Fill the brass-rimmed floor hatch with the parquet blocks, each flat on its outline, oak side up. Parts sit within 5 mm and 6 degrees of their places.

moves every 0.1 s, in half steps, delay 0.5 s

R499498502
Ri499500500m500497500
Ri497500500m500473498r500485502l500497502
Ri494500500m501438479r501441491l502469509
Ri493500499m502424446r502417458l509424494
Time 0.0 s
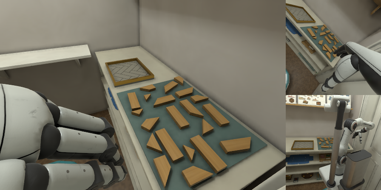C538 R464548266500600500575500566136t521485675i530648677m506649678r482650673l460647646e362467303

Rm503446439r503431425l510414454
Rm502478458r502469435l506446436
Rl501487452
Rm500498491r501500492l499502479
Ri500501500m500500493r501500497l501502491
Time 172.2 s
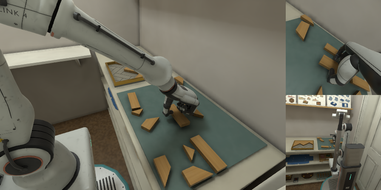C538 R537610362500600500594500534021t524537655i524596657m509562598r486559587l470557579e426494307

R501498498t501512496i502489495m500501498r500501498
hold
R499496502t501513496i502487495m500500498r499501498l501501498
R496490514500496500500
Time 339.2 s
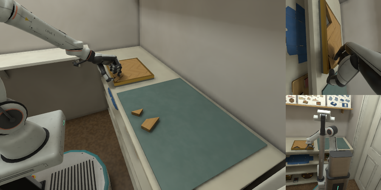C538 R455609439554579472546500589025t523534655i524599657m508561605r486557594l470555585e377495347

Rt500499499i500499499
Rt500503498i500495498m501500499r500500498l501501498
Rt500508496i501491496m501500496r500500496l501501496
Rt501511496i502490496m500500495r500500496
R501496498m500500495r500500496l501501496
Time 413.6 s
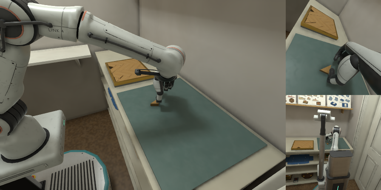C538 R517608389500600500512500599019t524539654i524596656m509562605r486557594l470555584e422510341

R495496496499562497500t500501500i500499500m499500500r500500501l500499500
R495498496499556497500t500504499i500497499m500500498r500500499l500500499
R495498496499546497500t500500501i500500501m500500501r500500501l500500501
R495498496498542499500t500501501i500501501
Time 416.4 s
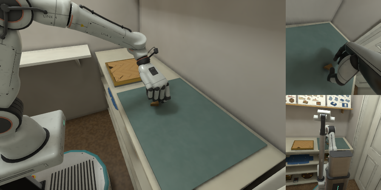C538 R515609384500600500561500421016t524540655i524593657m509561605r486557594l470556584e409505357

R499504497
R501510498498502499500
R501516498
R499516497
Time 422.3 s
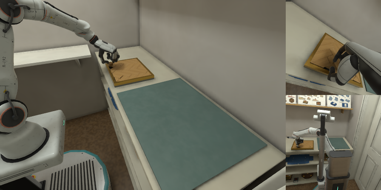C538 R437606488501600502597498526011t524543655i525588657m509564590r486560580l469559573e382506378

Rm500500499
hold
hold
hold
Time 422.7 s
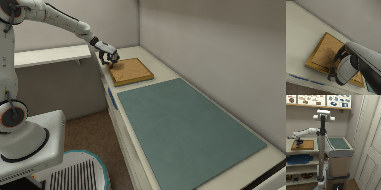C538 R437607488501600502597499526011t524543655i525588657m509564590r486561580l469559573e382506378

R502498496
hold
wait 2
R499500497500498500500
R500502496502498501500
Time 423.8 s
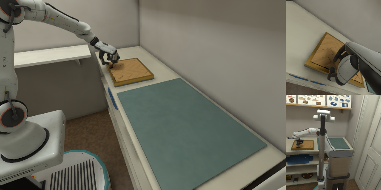C538 R437608488500600503596499527012t524543655i525588657m509564589r485561579l468559572e382506378

R499514497
R501510498
R501506498
hold
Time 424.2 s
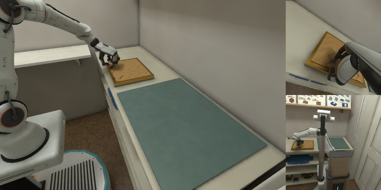C538 R437610487500600503596499527012t524543655i525588657m509564589r485561579l468559572e382507378

hold
R499498497
hold
hold
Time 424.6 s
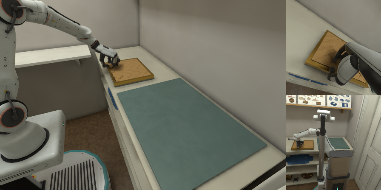C538 R437613487500600503596499527012t524543655i525588657m509564589r485561579l468559572e383507379

Rt501503499i501497499
Rt500501500i500499500
Rt500499500i500501500
Rt500498500i500502500
Rt500497500i500503500
Rt500497500i499504500m500498507r500499502l500499502
Rm500497510r500497508l501497508
Rm500498510
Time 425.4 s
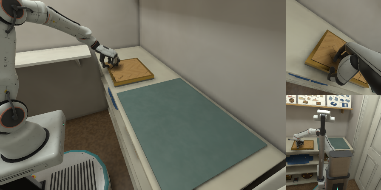C538 R437613487500600503596499527012t524543655i525588657m509564589r485561579l468559572e383507379

Rm500500505r500499506
Rm500501503r500500503l501500502
R499492497r500500503l501500502
R499480497
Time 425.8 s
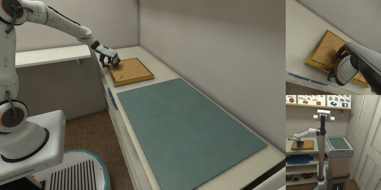C538 R437613487500600503596499527016t524540655i525592657m509562593r485560580l468559573e383507379

R499466497m500500502r500500503l501500502
R498454499m500500503l501500502
R495446491500498500500t499495500i499505500r500500503
R490446478500496500500t498490504i498511504m500500502r500499502l500499502
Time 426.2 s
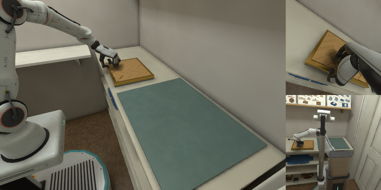C538 R437613487500600503596499527017t524539655i524593657m509562601r485558588l469556580e382507379

R481446459500494500500t494487513i497515514
R470450439500492500500t497486519i498512519m500500501r500499501
R461450423500490500500t500485516i499516515l501500500
R456448409498488499500t503484508i501512506
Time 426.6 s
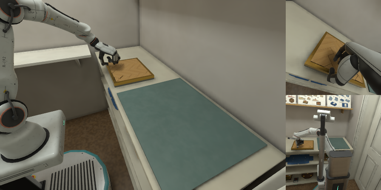C538 R437605487500600504596499527017t524539655i524593657m509562603r485558591l470556583e382505376

R453446406497486501500t501481502i500518501
R458450415497488501500t501483500i500518500
R466460431497490501500t500481500i500519500
R476472450497494501500t500485500i500515499
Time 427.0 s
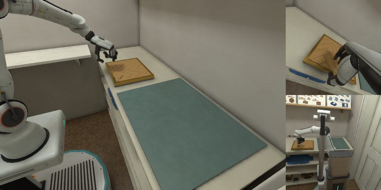C538 R432594477501600504595498532043t520523672i521611675m509562605r486557593l469555585e377498360

R487482470497496503500t499487498i500510498
R495492487
Rt500497499
hold
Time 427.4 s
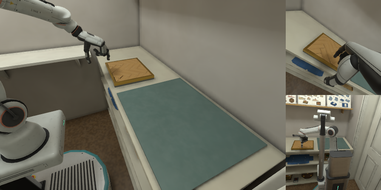C538 R423583459501600505591497540077t522500677i521635678m509562605r486557594l470555584e372494338

R501500498500500500500
R501498498
R501498498
hold
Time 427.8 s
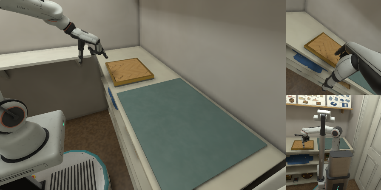C538 R420580454500600503590498543097t521485675i521644678m509562605r486557594l470555584e371494333

hold
hold
hold
hold
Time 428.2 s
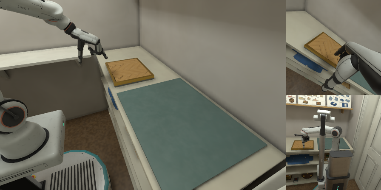C538 R420580454500600503590498543097t522484675i521644678m509562605r486557594l470555584e371494334

hold
hold
hold
hold
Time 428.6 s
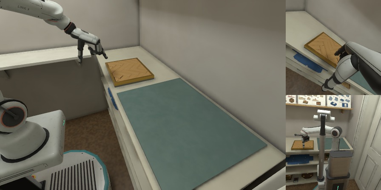C538 R420581454500600503590498543097t522484675i521644678m509562605r486557594l470555584e371494334

hold
hold
hold
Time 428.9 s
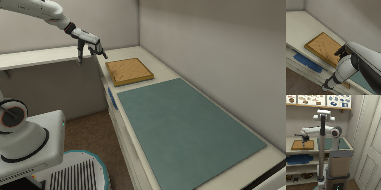C538 R420581454500600503590498543097t522484675i521644678m509562605r486557594l470555584e371494334

hold
hold
hold
hold
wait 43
done
